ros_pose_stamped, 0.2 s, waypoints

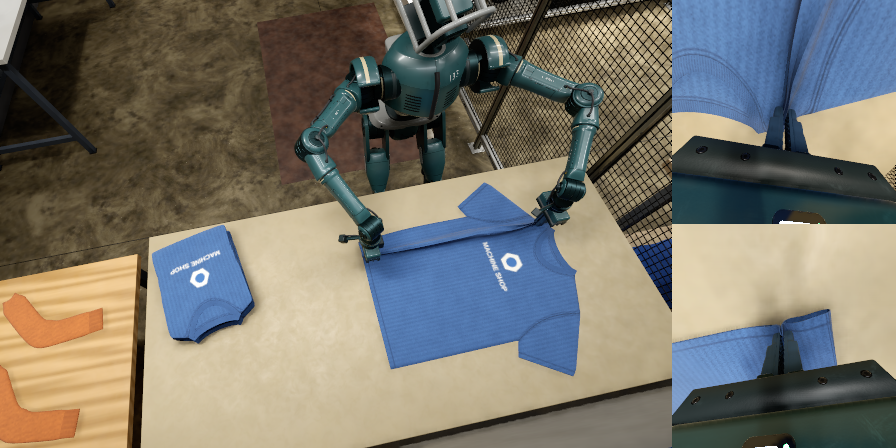R 536 -301 838, 2 -1 -100, -100 -1 -2, 4. L 534 320 837, 1 -1 -100, -100 -1 -1, 5. Base. Camera 977 -443 2015, -44 4 -90, 19 98 -5
right_pose: {position: {x: 0.5357, y: -0.3010, z: 0.8382}, orientation: {x: -0.712, y: 0.702, z: -0.009, w: 0.004}}
right_gripper: {position: 0.0035}
left_pose: {position: {x: 0.5342, y: 0.3205, z: 0.8374}, orientation: {x: -0.709, y: 0.705, z: -0.004, w: 0.000}}
left_gripper: {position: 0.0050}
base: {forward: 0.0000, left: 0.0000, turn_left: 0.000}

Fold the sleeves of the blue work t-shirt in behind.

right_pose: {position: {x: 0.5318, y: -0.3019, z: 0.8721}, orientation: {x: -0.712, y: 0.702, z: -0.017, w: 0.018}}
right_gripper: {position: 0.0011}
left_pose: {position: {x: 0.5310, y: 0.3203, z: 0.8714}, orientation: {x: -0.709, y: 0.705, z: -0.013, w: 0.014}}
left_gripper: {position: 0.0000}
base: {forward: 0.0001, left: 0.0000, turn_left: 0.000}
